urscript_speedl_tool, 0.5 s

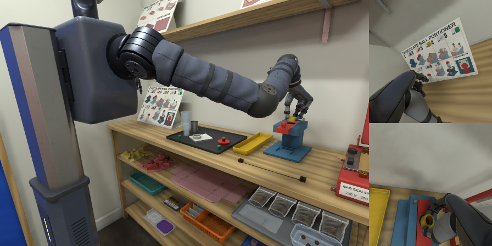R 444 189 767, -20 98 -5, 95 21 23, 23, tips 15 26 124, 24 65 125, 6 65 125, -11 43 56, -22 42 51. L -303 100 1163, 0 100 1, -31 1 -95, 72, tips 15 12 123, 15 -105 123, 6 -44 74, -10 -40 66, -21 -39 60. Base. Camera 348, -1 25 97, 100 4 0

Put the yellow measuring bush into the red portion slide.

speedl(in_tool([-0.001, 0.016, 0.018, -0.16, 0.00, 0.00]), a=5) # right
rq_move(232) # right
set_thumb([0.000, 0.000, 0.000]) # right
set_index([0.000, 0.000, 0.000]) # right
set_middle([0.000, 0.000, 0.000]) # right
set_ring([0.000, 0.000, 0.000]) # right
set_little([0.000, 0.000, 0.000]) # right
speedl(in_tool([0.000, 0.000, 0.000, 0.00, 0.00, 0.00]), a=5) # left
rq_move(63) # left
set_thumb([0.000, 0.000, 0.000]) # left
set_index([0.000, 0.000, 0.000]) # left
set_middle([0.000, 0.000, 0.000]) # left
set_ring([0.000, 0.000, 0.000]) # left
set_little([0.000, 0.000, 0.000]) # left
set_base([0.000, 0.000, 0.000])
